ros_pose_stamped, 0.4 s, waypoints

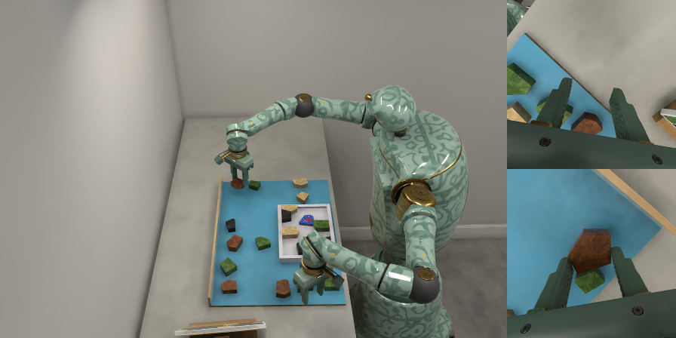R 646 -139 79, 0 0 -100, 75 -66 0, 46. L 409 438 105, 0 0 -100, 83 56 0, 46. Base. Camera 518 1443 1379, 4 -78 -62, -100 -2 -4
right_pose: {position: {x: 0.6457, y: -0.1393, z: 0.0792}, orientation: {x: -0.912, y: -0.410, z: 0.001, w: 0.002}}
right_gripper: {position: 0.0458}
left_pose: {position: {x: 0.4091, y: 0.4380, z: 0.1046}, orientation: {x: -0.468, y: -0.884, z: 0.002, w: 0.000}}
left_gripper: {position: 0.0456}
base: {forward: 0.0000, left: 0.0000, turn_left: 0.000}

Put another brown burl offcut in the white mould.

right_pose: {position: {x: 0.5691, y: -0.0796, z: 0.0817}, orientation: {x: -0.988, y: -0.151, z: 0.003, w: 0.001}}
right_gripper: {position: 0.0419}
left_pose: {position: {x: 0.4088, y: 0.4380, z: 0.1048}, orientation: {x: -0.468, y: -0.884, z: 0.002, w: 0.000}}
base: {forward: 0.0001, left: 0.0000, turn_left: 0.000}
